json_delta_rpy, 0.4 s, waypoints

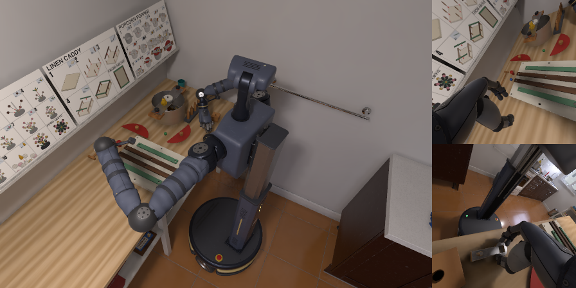R 382 -221 867, 0 0 -100, -81 59 0, 25, tips 15 29 123, 24 69 124, 6 69 124, -10 40 60, -21 41 55. L 430 401 1123, 0 0 -100, -87 50 0, 41, tips 16 -19 124, 24 -75 125, 6 -75 125, -10 -41 66, -21 -39 60. Base. Camera -334 761 2090, 36 -56 -75, -79 -60 7

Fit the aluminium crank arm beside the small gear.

{"right": {"position": {"x": 0.5, "y": 0.0, "z": 10.9}, "rotation": {"roll": 0.0, "pitch": 0.0, "yaw": -0.8}, "grip": 0.03, "thumb": {"thumb_x": 2.1, "thumb_y": 24.0, "thumb_z": -8.1}, "index": {"index_x": -1.5, "index_y": -11.7, "index_z": -3.0}, "middle": {"middle_x": 0.0, "middle_y": -12.9, "middle_z": -4.1}, "ring": {"ring_x": 0.0, "ring_y": 0.4, "ring_z": -2.7}, "little": {"little_x": -0.2, "little_y": 0.4, "little_z": -2.4}}, "left": {"position": {"x": 0.1, "y": -0.2, "z": 0.2}, "thumb": {"thumb_x": 0.2, "thumb_y": 0.0, "thumb_z": 0.1}, "index": {"index_x": -0.7, "index_y": -0.5, "index_z": -0.7}, "middle": {"middle_x": 0.0, "middle_y": 0.1, "middle_z": 0.0}, "ring": {"ring_x": 0.0, "ring_y": 0.4, "ring_z": -0.6}, "little": {"little_x": 0.6, "little_y": -0.1, "little_z": -0.5}}}
